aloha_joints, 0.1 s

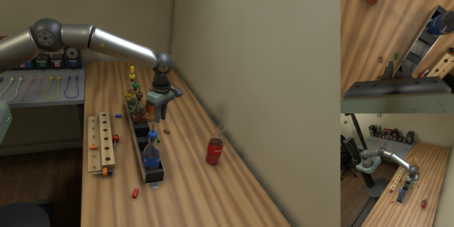R joints 4 57 -6 52 4 70 48, 735 -81 134, 2 -3 -100, -83 -56 0, 23. Torso joints 511. Base. Camera 516 -839 655, 27 80 -53, 96 -27 9
[0.062, 0.997, -0.105, 0.901, 0.065, 1.218, 0.841, 0.21, 0.511, 0.000, 0.000, 0.000]

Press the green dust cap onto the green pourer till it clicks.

[0.114, 1.124, -0.080, 0.735, 0.161, 1.335, 0.966, 0.21, 0.511, 0.000, 0.000, 0.000]
